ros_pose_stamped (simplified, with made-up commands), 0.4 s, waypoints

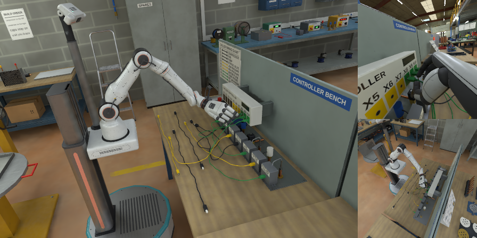R 794 -155 192, 77 -22 -61, 2 -93 36, 5, tips 24 48 154, 25 86 156, 9 61 105, -14 57 93, -30 56 84. Base. Camera 238 -1368 912, 15 87 -47, 97 -22 -11
pose: {position: {x: 0.7945, y: -0.1553, z: 0.1918}, orientation: {x: 0.892, y: 0.084, z: 0.414, w: 0.162}}
gripper: {position: 0.0050}
thumb: {thumb_x: 0.0244, thumb_y: 0.0476, thumb_z: 0.1541}
index: {index_x: 0.0253, index_y: 0.0864, index_z: 0.1564}
middle: {middle_x: 0.0091, middle_y: 0.0614, middle_z: 0.1053}
ring: {ring_x: -0.0138, ring_y: 0.0573, ring_z: 0.0934}
little: {little_x: -0.0300, little_y: 0.0556, little_z: 0.0844}
base: {forward: 0.0000, left: 0.0000, turn_left: 0.000}

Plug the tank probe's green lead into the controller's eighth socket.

pose: {position: {x: 0.7947, y: -0.1556, z: 0.1918}, orientation: {x: 0.892, y: 0.084, z: 0.413, w: 0.162}}
gripper: {position: 0.0000}
thumb: {thumb_x: 0.0244, thumb_y: 0.0531, thumb_z: 0.1541}
index: {index_x: 0.0264, index_y: 0.0785, index_z: 0.1566}
middle: {middle_x: 0.0091, middle_y: 0.0616, middle_z: 0.1057}
ring: {ring_x: -0.0139, ring_y: 0.0574, ring_z: 0.0932}
little: {little_x: -0.0300, little_y: 0.0557, little_z: 0.0843}
base: {forward: 0.0001, left: 0.0001, turn_left: 0.001}
